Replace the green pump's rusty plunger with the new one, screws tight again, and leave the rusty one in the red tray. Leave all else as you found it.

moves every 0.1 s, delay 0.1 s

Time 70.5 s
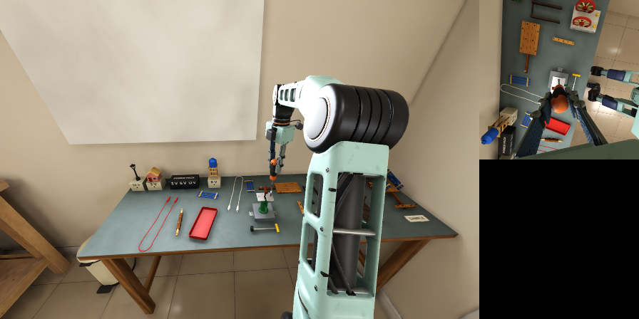C531 R536594391500600499559499419032e537519303

R501504500500442499500
R501504501500442499500
R501504501500443499500
R501504501500443499500e511502500
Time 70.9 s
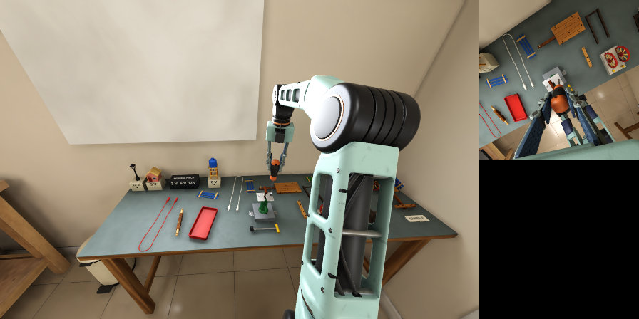C531 R536594391501600500600499492032e540519303

R501504500500442499500e512502500
R501504500500443499500e511501499
R501504500500443499500
R501504501500442499500
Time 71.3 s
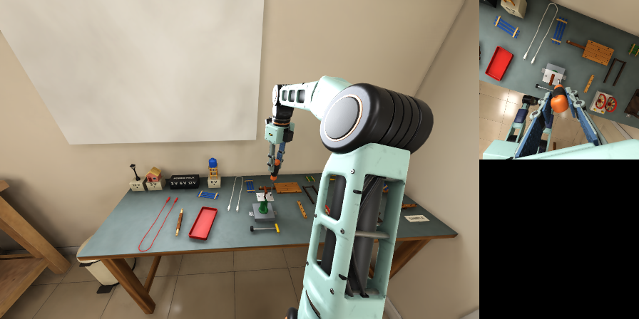C531 R536594391501600501572499570032e544520303

R501504501500442499500
R501504500500442499500
R501504500500443500500
R501504500500443500500
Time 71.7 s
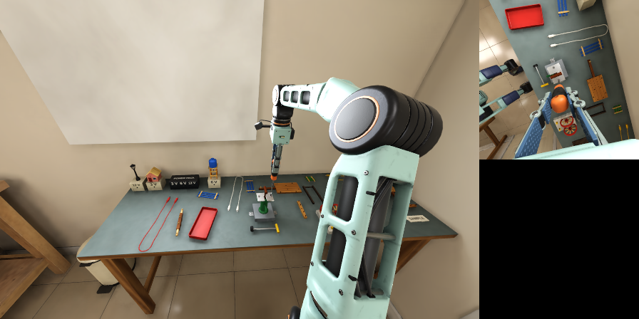C531 R536594391500600501494499600032e548521303

R501504501500446500500e515506502
R500504501500466500500e511505502
Re505502500
hold
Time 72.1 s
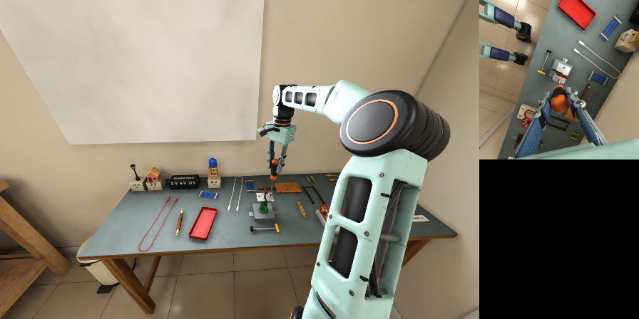C531 R536594391499600501431499572032e553522304

hold
R500500500
R500497500500503500500
R500496500500523500500
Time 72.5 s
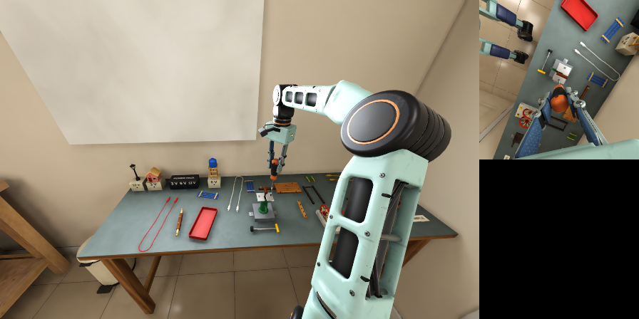C531 R536594390499600501430499571032e553522303

R500497500500544500500
R500499501500554501500
R500499500500556500500
R500499500500556500500
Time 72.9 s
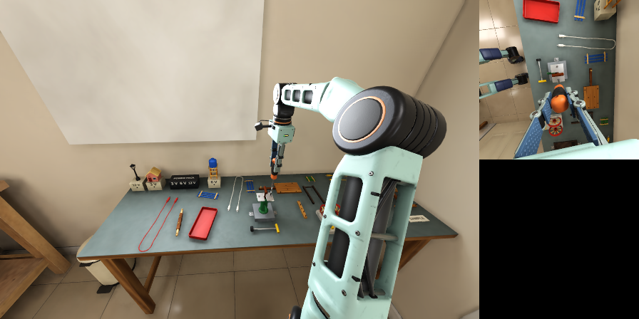C531 R536593391500600501489499599032e549521303

R500499500500556500500
R500500500500556501500e493499501
R500500500500556501500
R500500500500556501500
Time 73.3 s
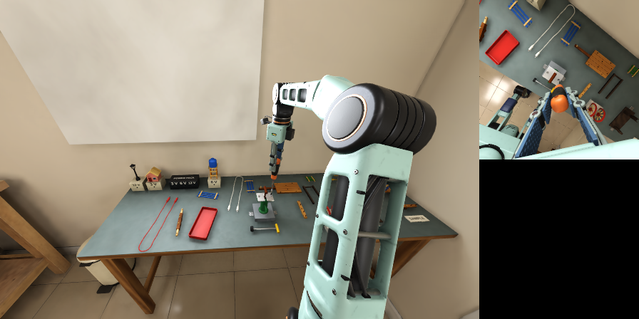C531 R536593390501600501568499574032e545519302

R500500500500556500500
R500500500499555500500
R500500500500555501500
R500500500500557501500
